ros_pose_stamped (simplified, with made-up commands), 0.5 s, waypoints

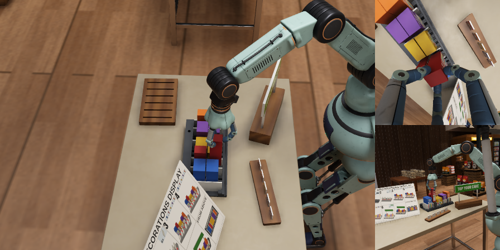R 499 293 199, 3 0 -100, -49 87 -1, 31, tips 0 -24 146, 19 11 146, -22 13 146. Base. Camera 494 1274 1389, 7 -65 -75, -100 -8 -2
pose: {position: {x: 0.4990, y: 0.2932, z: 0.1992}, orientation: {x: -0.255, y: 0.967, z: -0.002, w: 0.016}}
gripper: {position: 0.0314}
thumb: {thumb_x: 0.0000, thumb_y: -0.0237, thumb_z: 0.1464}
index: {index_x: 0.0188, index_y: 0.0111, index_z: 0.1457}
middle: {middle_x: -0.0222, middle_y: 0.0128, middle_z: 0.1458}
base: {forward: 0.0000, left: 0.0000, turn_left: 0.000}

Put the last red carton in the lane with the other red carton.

pose: {position: {x: 0.5046, y: 0.2934, z: 0.1839}, orientation: {x: -0.263, y: 0.964, z: -0.011, w: 0.016}}
gripper: {position: 0.0169}
thumb: {thumb_x: 0.0000, thumb_y: -0.0139, thumb_z: 0.1428}
index: {index_x: 0.0108, index_y: 0.0061, index_z: 0.1427}
middle: {middle_x: -0.0112, middle_y: 0.0040, middle_z: 0.1401}
base: {forward: -0.0001, left: -0.0001, turn_left: 0.000}
